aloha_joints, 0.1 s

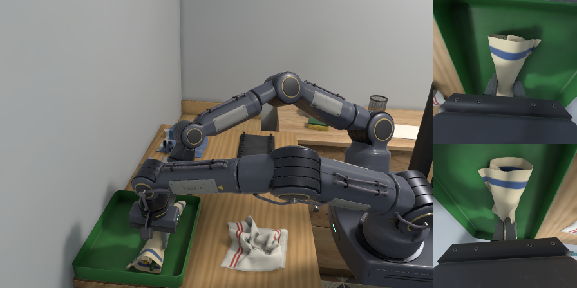R joints -25 73 9 43 -13 51 -62, 646 171 65, 22 42 -88, -97 1 -24, 3. L joints 17 60 27 51 -34 72 -83, 649 236 27, 4 -20 -98, 100 -1 4, 27. Torso joints 485. Base. Camera 418 987 706, 10 -88 -46, -99 -13 2
[0.291, 1.053, 0.474, 0.897, -0.585, 1.249, -1.451, 0.25, -0.432, 1.268, 0.162, 0.752, -0.222, 0.887, -1.076, 0.03, 0.485, 0.000, 0.000, 0.000]

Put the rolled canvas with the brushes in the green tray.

[0.291, 1.053, 0.474, 0.897, -0.585, 1.249, -1.452, 0.23, -0.432, 1.267, 0.162, 0.753, -0.223, 0.886, -1.075, 0.00, 0.485, 0.000, 0.000, 0.000]
